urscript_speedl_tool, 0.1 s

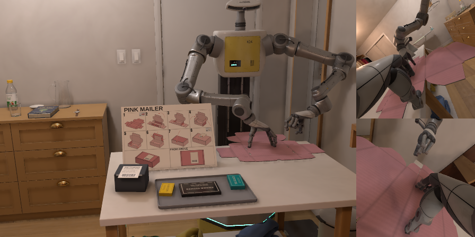R 416 617 1821, 3 100 -2, 100 -3 7, 104, tips 9 -11 132, 25 113 135, 5 116 135, -11 114 131. L 603 584 1924, -40 91 -14, 86 42 29, 30, tips 15 -19 122, 16 -83 123, 7 -47 80, -11 -44 71. Base. Camera 633, -1 25 97, 100 2 0

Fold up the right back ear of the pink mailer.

speedl(in_tool([0.000, 0.000, 0.000, 0.00, 0.00, 0.00]), a=5) # right
rq_move(23) # right
set_thumb([0.000, 0.000, 0.000]) # right
set_index([0.000, 0.000, 0.000]) # right
set_middle([0.004, -0.013, 0.009]) # right
set_ring([0.000, 0.000, 0.000]) # right
speedl(in_tool([-0.003, 0.023, 0.115, 0.29, -0.08, -0.23]), a=5) # left
rq_move(182) # left
set_thumb([0.000, 0.000, 0.000]) # left
set_index([0.000, 0.000, 0.000]) # left
set_middle([0.000, 0.000, 0.000]) # left
set_ring([0.000, 0.000, 0.000]) # left
set_base([0.000, 0.000, 0.00])
